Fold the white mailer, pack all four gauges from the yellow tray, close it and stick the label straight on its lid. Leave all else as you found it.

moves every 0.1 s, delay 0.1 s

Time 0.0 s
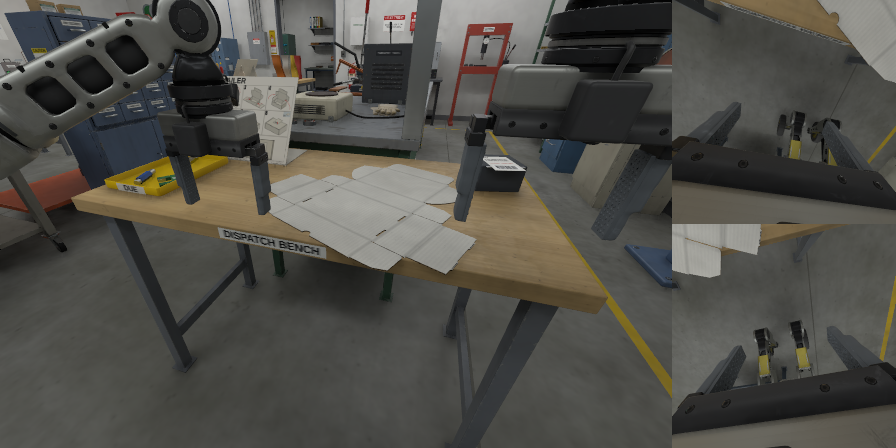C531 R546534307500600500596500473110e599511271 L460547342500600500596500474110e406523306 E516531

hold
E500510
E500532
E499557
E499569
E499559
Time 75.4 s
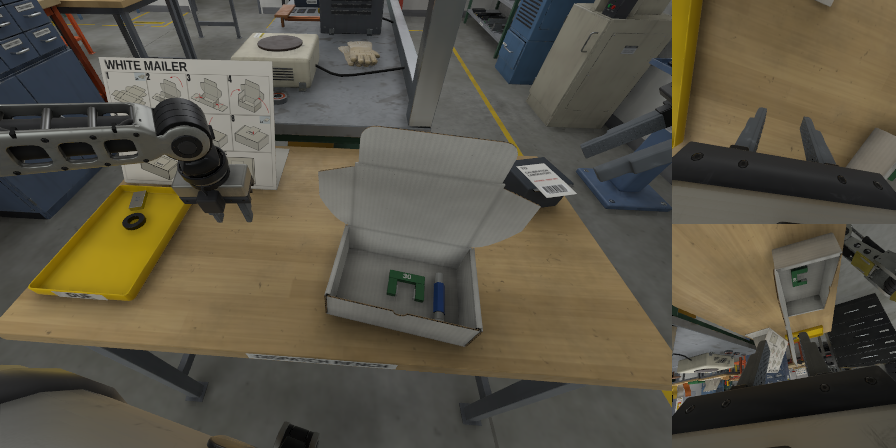C549 R582554325431571516477500403041e625517244 L444602346499598521600500504046e388532293 E516549

L442508527504494501500e486497480
L442508527503494501500
L442507527503495500500
L442508526504495500500
L441508526504494501500
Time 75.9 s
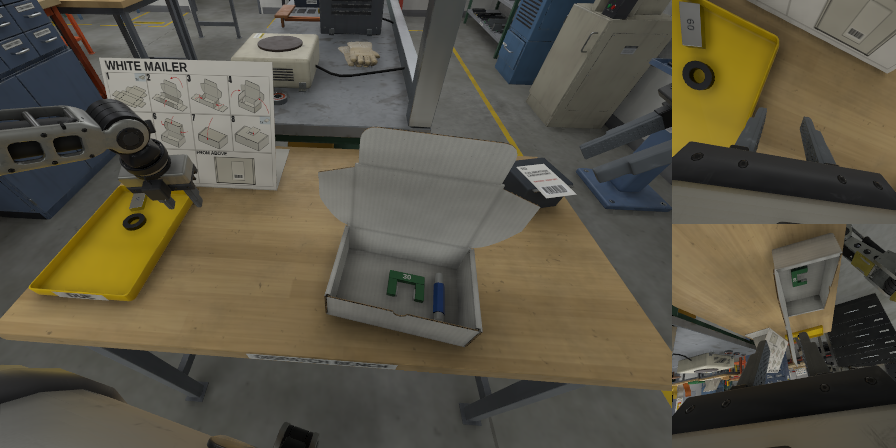C549 R582554325431571516477500403041e625517244 L413606360496596527599500514046e383532285 E516549

L442508527504494501500
L443508526503495500500
L446507525503495500500
L451506523503495501500
L461505519503496501500e509503514
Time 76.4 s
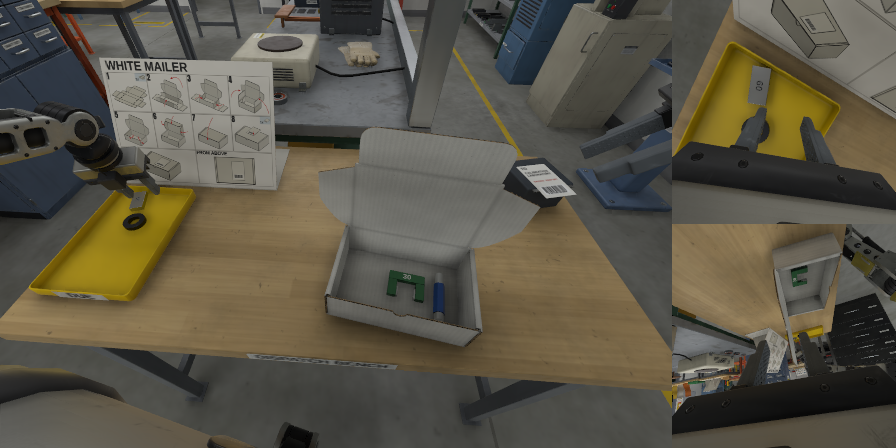C549 R582554325431571516477500403041e625517244 L383610373492595531597500524046e385535288 E516549

L472504514
L486502508502499500500
L496501502
hold
hold
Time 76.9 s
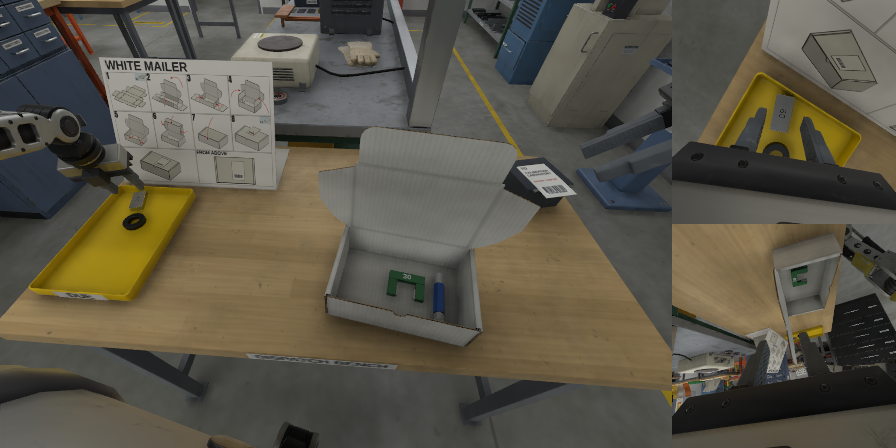C549 R582554325431571516477500403041e625517244 L375611377492594533597500526046e387535291 E516549

hold
hold
L500511502
L501522503
L501524502
L501518501
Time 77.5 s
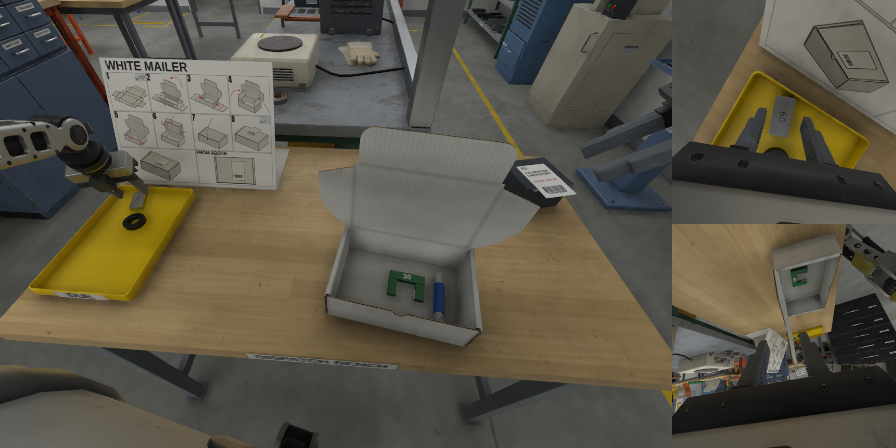C549 R582554325431571516477500403041e625517244 L375618378492594533597500526046e390538294 E516549

L500511500
L500507500
L500503500
hold
hold
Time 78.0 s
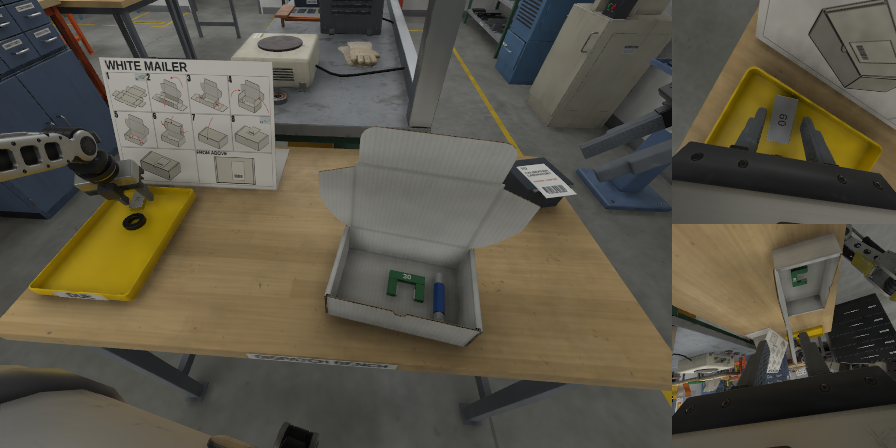C549 R582554325431571516477500403041e625517244 L375622378492594533597500526046e391540295 E516549

L500500500499500500460
L500500500499500500460
L500500500500500500471
hold
hold
hold
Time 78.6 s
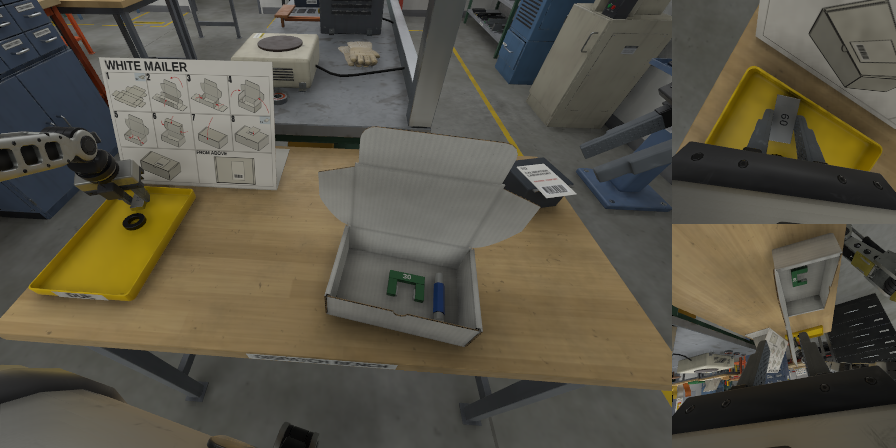C549 R582554325431571516477500403041e625517244 L375622378492594533597500526029e391540295 E516549

L502485500
L506469497
L522462490500502500500
L540467482500504500500
L552478477500505500500
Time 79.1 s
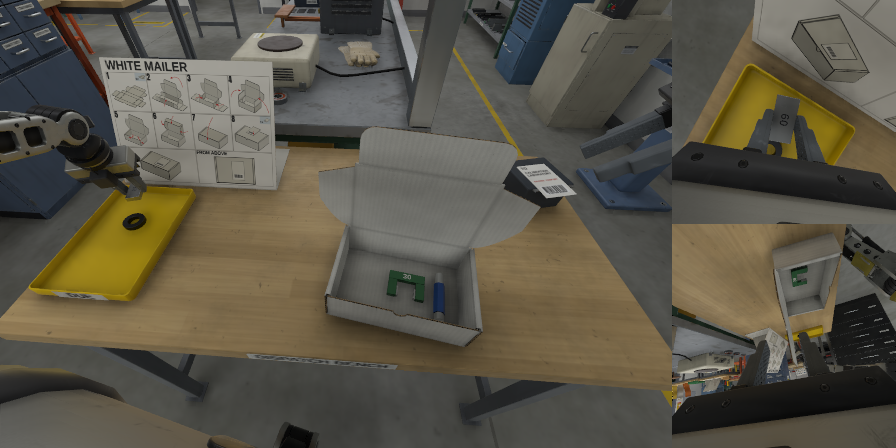C549 R582554325431571516477500403041e625517244 L384608374492594533597500523029e385534287 E516549

L557488474500506500500
L560493473500506500500
L560494473500506499500
L560494472499506499500
L560494472499506500500e502497507
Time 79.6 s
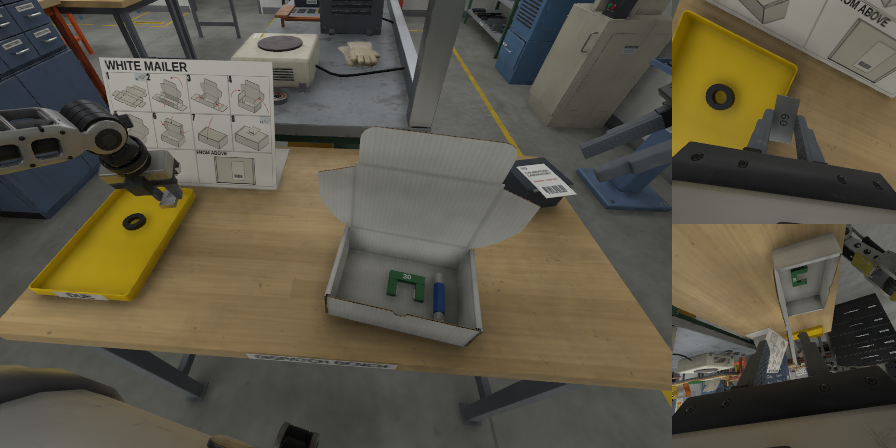C549 R582554325431571516477500403041e625517244 L416603359496594534599500513029e381532282 E516549

L560494473500507500500
L560493473500507500500
L559494472499506499500
L559493473500506499500
L559494473500506500500e522502530
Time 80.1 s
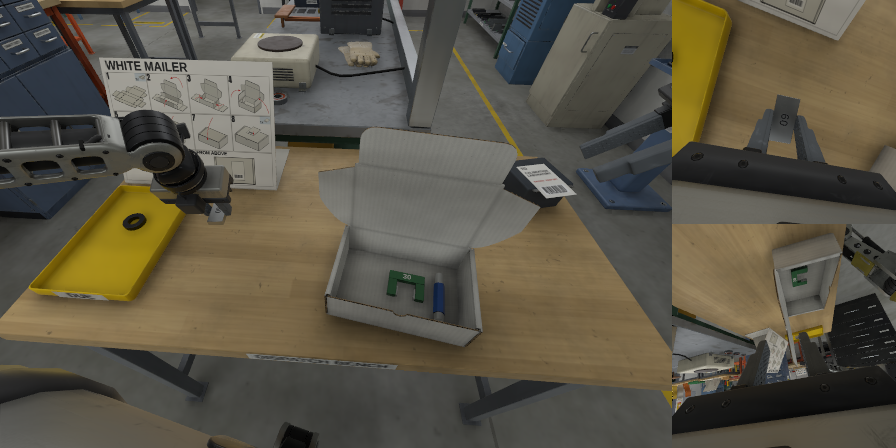C549 R582554325431571516477500403041e625517244 L448600345500594535600500501029e387533291 E516549

L560494473500506500500e529501535
L559493473500507500500e535503536
L559494473499507500500e539505536
L559495475499506500500e546505536
L561497477500506500500e554503535
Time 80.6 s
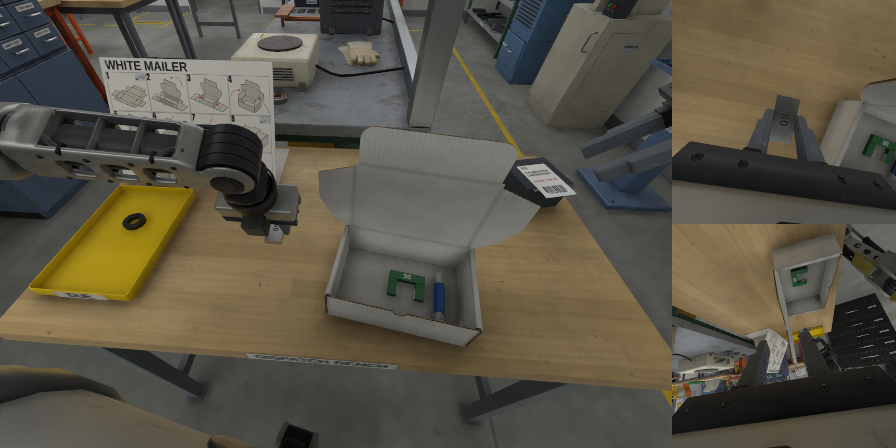C549 R582554325431571516477500403041e625517244 L480597331503594534599501489029e407534310 E516549

L563499483500507499500e559503530
L563503488500507499500
L560512492500507500500
L554522494500506500500
L536536499500504499500
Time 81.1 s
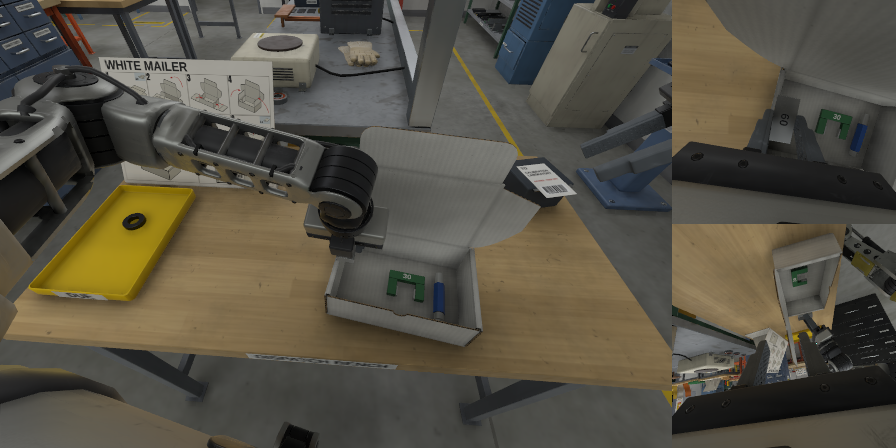C549 R582554325431571516477500403041e624517244 L512602324507594533598501478029e438539322 E516549

L517545503e517523497
L504542504e507519496
L500531503e502513497
L499521502e501511497
L499514502500500500514
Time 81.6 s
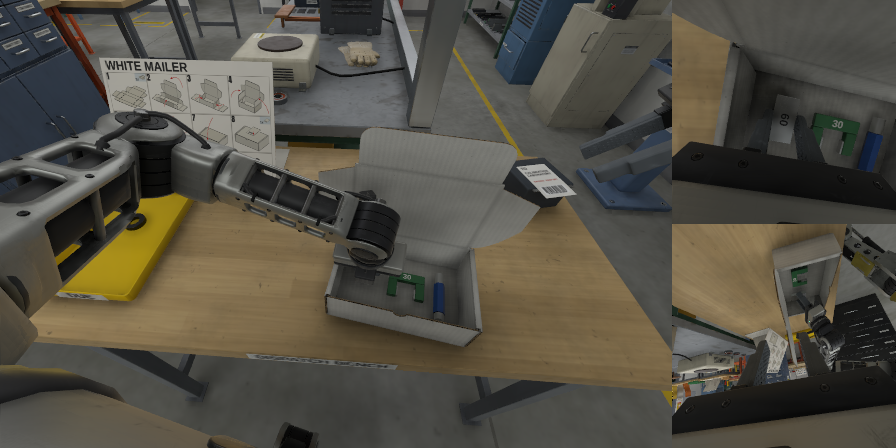C549 R582554325431571516477500403041e625517244 L516621326508594533597500477029e444549320 E516549

L499507501500500500509
hold
hold
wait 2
L500478498
L498456496500500500526
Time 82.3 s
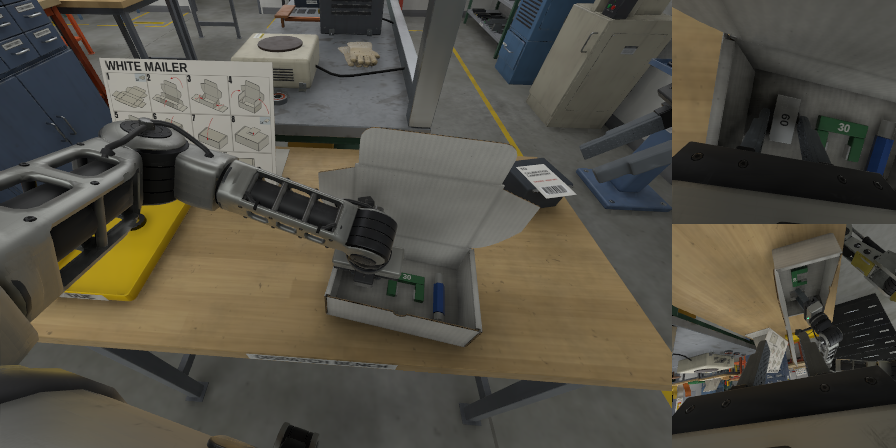C549 R582554325431571516477500403041e625517244 L516622326508594533597500477038e443549320 E516549

L493442496e490468506
L484442497499500501500
L465459503494498502500
L445482510488495503500
L435497515486494503500
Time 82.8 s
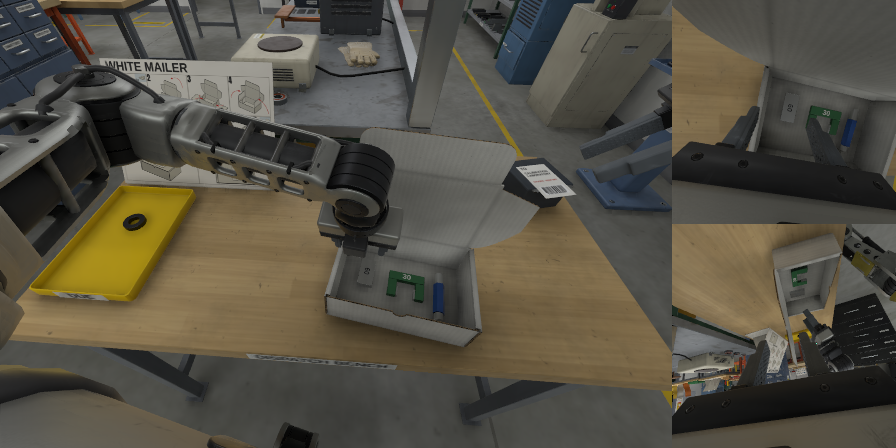C549 R582554325431571516477500403041e624517244 L505596325506596528598500478064e427536320 E516549

L433503516487495502500e440494476
L434507517492496502500e444494472
L435509518498496501500e450498468
L435510518500496500500e453498464
L435509518501497500500
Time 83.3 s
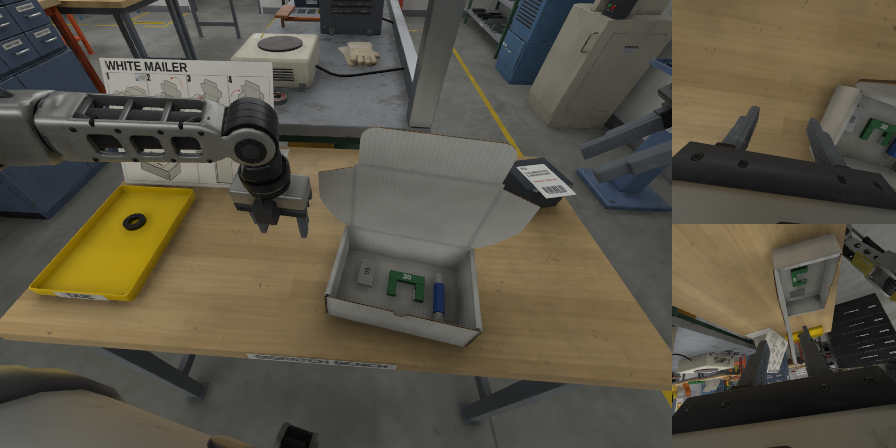C549 R582554325431571516477500403041e625517244 L470599334502599514599500487064e398534304 E516549

L435509518501497501500
L435510518501496501500
L435510519501496500500
L435510519501497500500
L436510518500497500500
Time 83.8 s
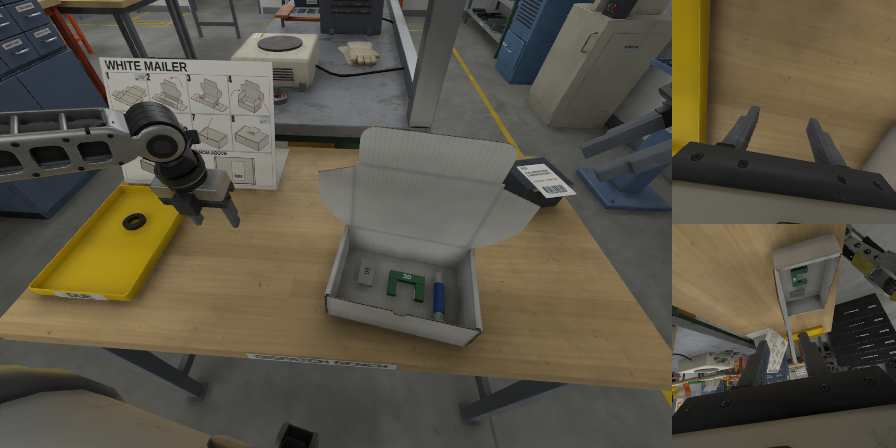C549 R582554325431571516477500403041e625517244 L435604344502599516600500493064e383533285 E516549

L436509519501497501500
L435509519501497501500
L436509518501496500500
L439509517501496500500
L443509516501497501500
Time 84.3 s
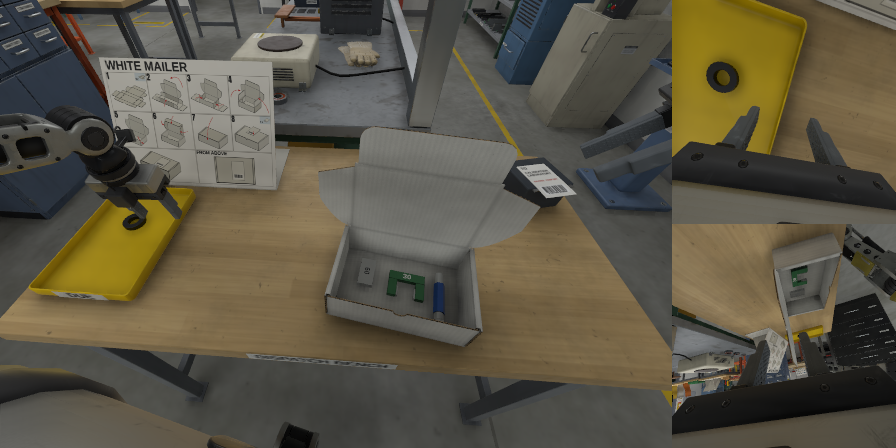C549 R582554325431571516477500403041e625517244 L400609354501599517600500499064e380532279 E516549

L455507514501498501500
L468505510
L483502505
hold
L500500500500499500500
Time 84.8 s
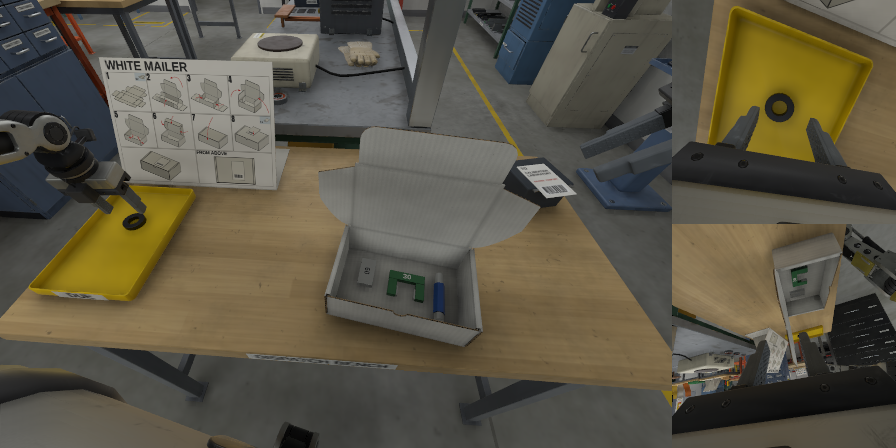C549 R582554325431571516477500403041e625517244 L382612359500598517600500502064e381534281 E516549

hold
L500502500
L498511501e502499506
L497521502
L498521503
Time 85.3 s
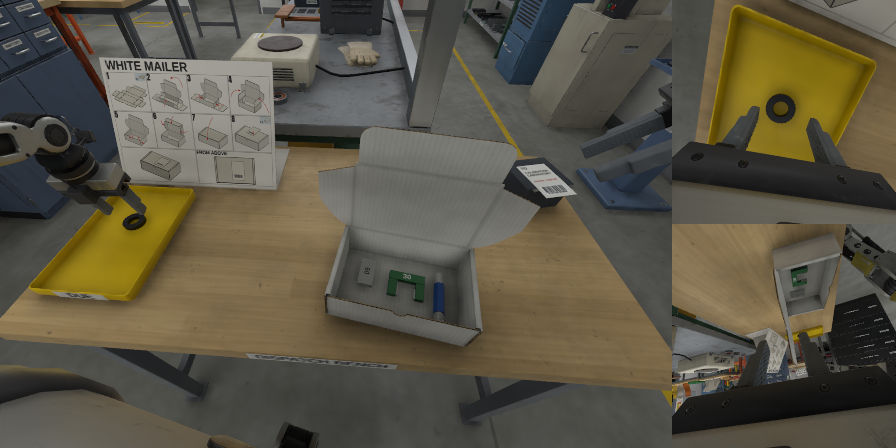C549 R582554325431571516477500403041e625517244 L382615359500599517600500503064e382534284 E516549

L499518501
L499512500
L500508500
hold
hold
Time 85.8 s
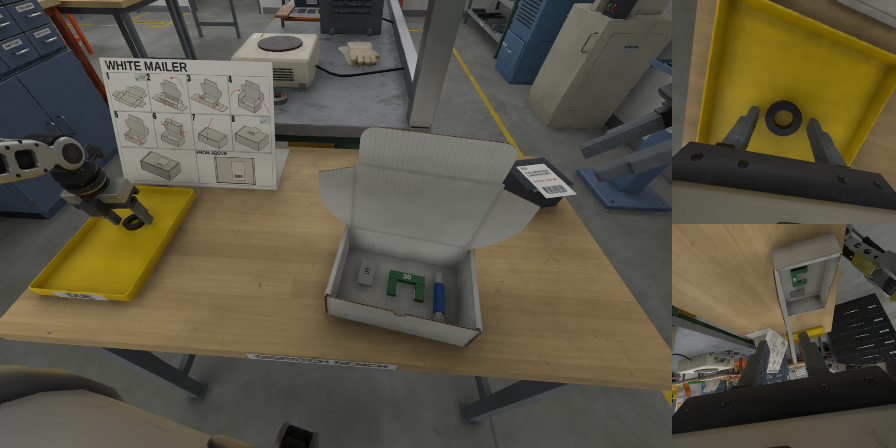C549 R582554325431571516477500403041e625517244 L381622360500598517600500503064e384536286 E516549

L500500499500500500460
L500500499500500500460
L500500500500500500460
L500500500500500500490
L500500500500500500490
L500500500500500500490
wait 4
L501484499
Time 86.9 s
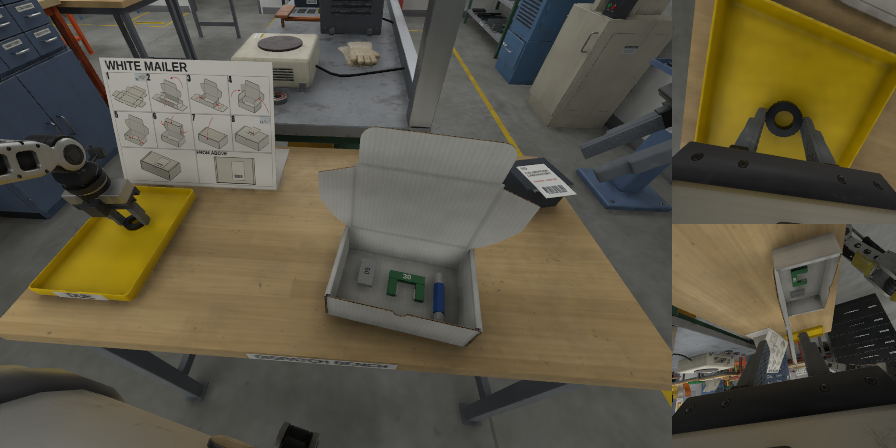C549 R582554325431571516477500403041e625517244 L381622360499598517600500503047e384536286 E516549

L506468497
L523462491500501500500
L542468483500503500500
L554478478500503500500
L559488475500503500500
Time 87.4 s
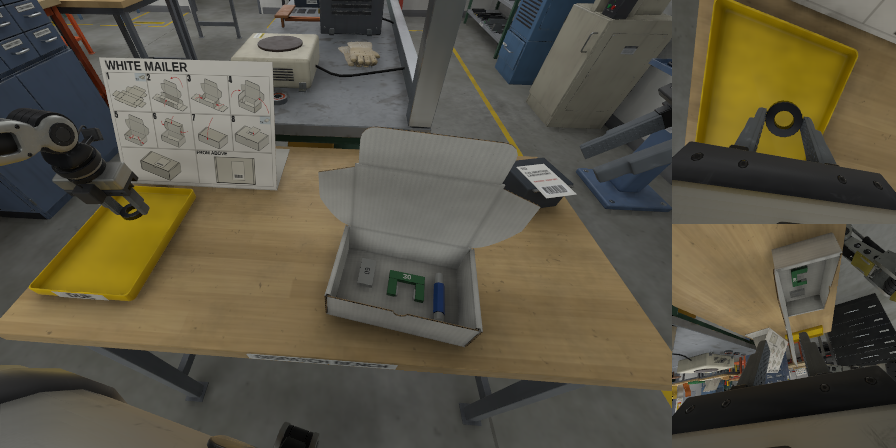C549 R582554325431571516477500403041e625517244 L394607354500598518600500500047e379531277 E516549

L561492475500504500500
L561493474499504499500
L561493475499504499500
L562493475499504500500
L562493475500504500500e510501523
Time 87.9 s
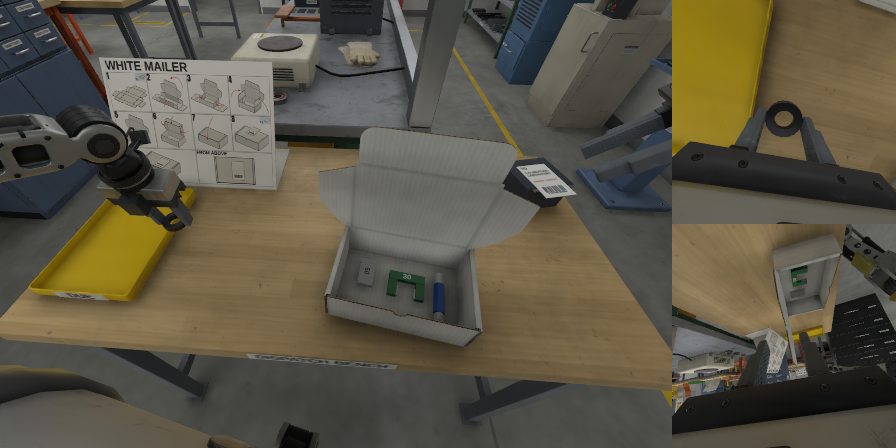C549 R582554325431571516477500403041e625517244 L426603341501598517600501493047e381532280 E516549

L561493474500503499500
L561492475500503499500
L561493474499504500500
L561493475500504500500
L561493475500504500500e540504543
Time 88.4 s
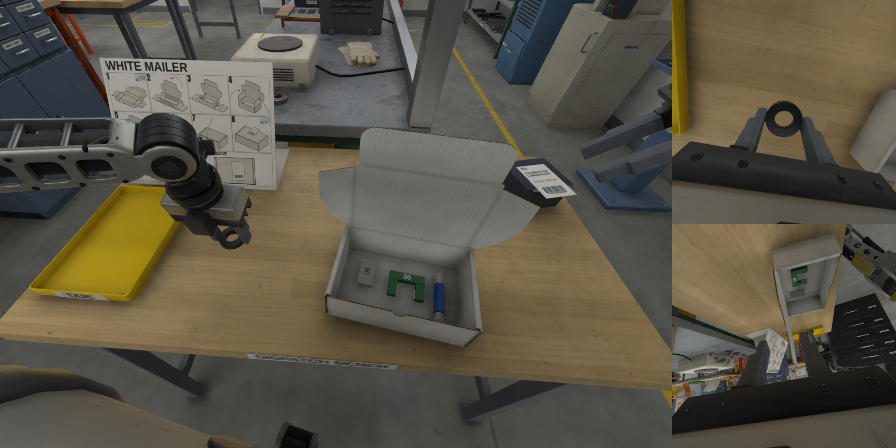C549 R582554325431571516477500403041e625517244 L459599327502599517599501487047e393534298 E516549

L561493476500504499500e547502542
L562495477500503499500e556504540
L563498479500503500500e563507536
L563502482499504500500e567509529
L561511484500504499500e565512520
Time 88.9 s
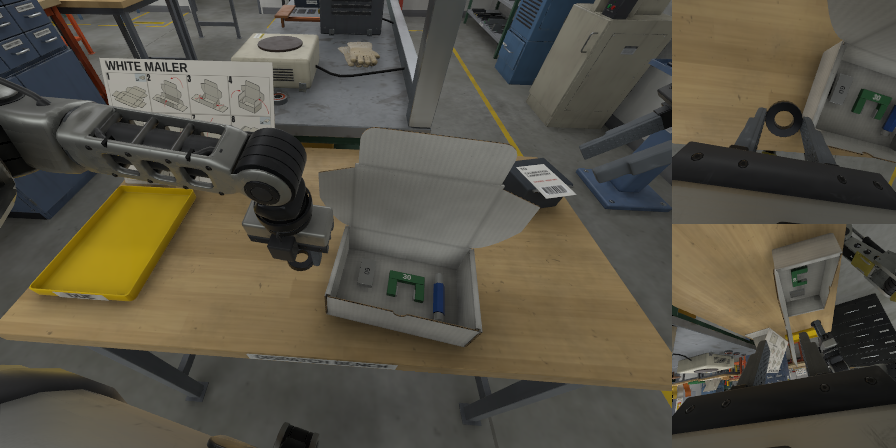C549 R582555325431571516477500403041e625517244 L493598315503598517598501480047e424538318 E516549

L555521486500503499500e559517511
L536536491500502499500e539520503
L516547496
L503543499
L500532500
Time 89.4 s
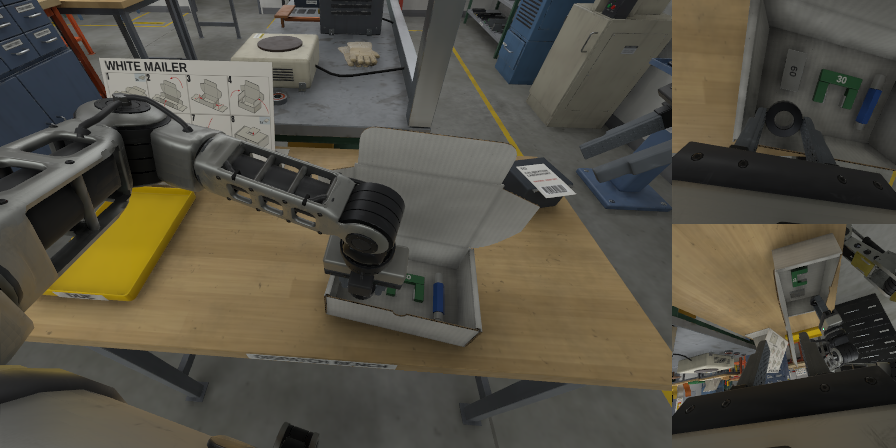C549 R582554325431571516477500403041e625517244 L513614310504599517597500477047e442548320 E516549

L499522501
L499515501500500500514
L499507501500500500509
hold
hold
